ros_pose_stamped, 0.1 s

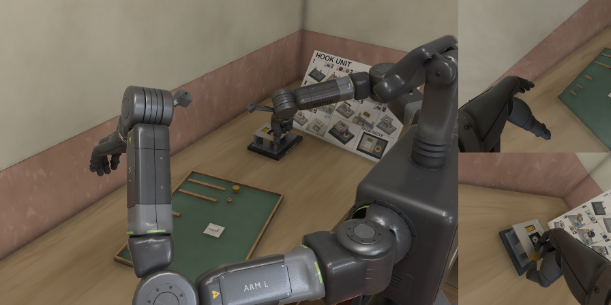R 547 -325 65, -1 0 -100, 57 -82 0, 12, tips 17 28 107, 18 66 108, 7 44 72, -9 40 65, -22 39 58. L 479 334 325, 0 0 -100, -100 0 0, 96, tips 15 12 123, 21 -106 124, 4 -106 125, -13 -107 122, -28 -104 102. Base. Camera -126 750 845, 53 -65 -55, -78 -63 -1
right_pose: {position: {x: 0.5473, y: -0.3247, z: 0.0649}, orientation: {x: -0.955, y: -0.297, z: 0.005, w: 0.000}}
right_gripper: {position: 0.0116}
right_thumb: {thumb_x: 0.0169, thumb_y: 0.0283, thumb_z: 0.1067}
right_index: {index_x: 0.0183, index_y: 0.0659, index_z: 0.1082}
right_middle: {middle_x: 0.0066, middle_y: 0.0439, middle_z: 0.0725}
right_ring: {ring_x: -0.0095, ring_y: 0.0402, ring_z: 0.0646}
right_little: {little_x: -0.0216, little_y: 0.0395, little_z: 0.0585}
left_pose: {position: {x: 0.4795, y: 0.3336, z: 0.3255}, orientation: {x: 0.707, y: -0.707, z: 0.001, w: 0.001}}
left_gripper: {position: 0.0960}
left_thumb: {thumb_x: 0.0151, thumb_y: 0.0120, thumb_z: 0.1231}
left_index: {index_x: 0.0211, index_y: -0.1057, index_z: 0.1242}
left_middle: {middle_x: 0.0040, middle_y: -0.1062, middle_z: 0.1253}
left_ring: {ring_x: -0.0125, ring_y: -0.1069, ring_z: 0.1215}
left_little: {little_x: -0.0281, little_y: -0.1044, little_z: 0.1022}
base: {forward: 0.0000, left: 0.0000, turn_left: 0.000}

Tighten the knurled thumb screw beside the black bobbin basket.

right_pose: {position: {x: 0.5468, y: -0.3257, z: 0.0648}, orientation: {x: -0.930, y: -0.366, z: 0.003, w: 0.003}}
right_gripper: {position: 0.0110}
right_thumb: {thumb_x: 0.0168, thumb_y: 0.0287, thumb_z: 0.1066}
right_middle: {middle_x: 0.0066, middle_y: 0.0439, middle_z: 0.0726}
right_ring: {ring_x: -0.0096, ring_y: 0.0405, ring_z: 0.0638}
right_little: {little_x: -0.0214, little_y: 0.0395, little_z: 0.0586}
left_pose: {position: {x: 0.4797, y: 0.3325, z: 0.3257}, orientation: {x: 0.707, y: -0.707, z: 0.000, w: 0.001}}
base: {forward: -0.0001, left: 0.0000, turn_left: 0.000}
